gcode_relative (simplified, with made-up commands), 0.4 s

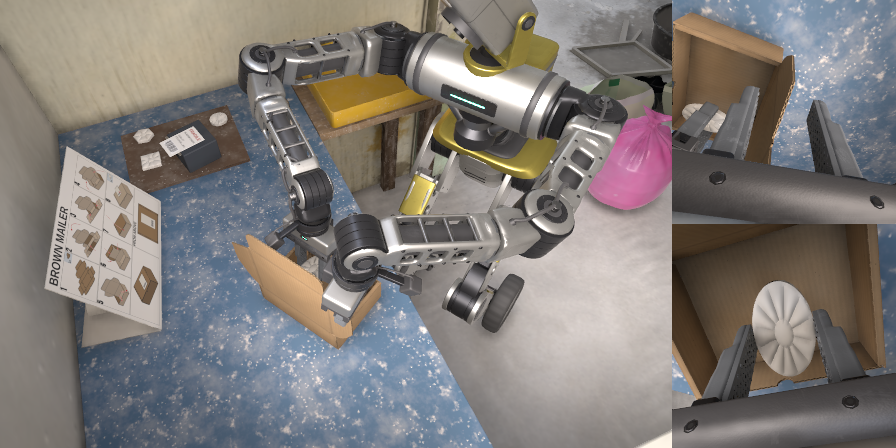R 492 -109 100, 15 1 -99, -3 -100 -1, 45. L 570 43 213, 0 -13 -99, 99 13 -1, 40. Base. Camera 887 305 975, -46 -40 -79, -60 80 -5

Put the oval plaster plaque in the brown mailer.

T1 G91 G1 X3.0 Y13.4 Z-5.8 A0.1 B-0.2 C0.6 S39.2
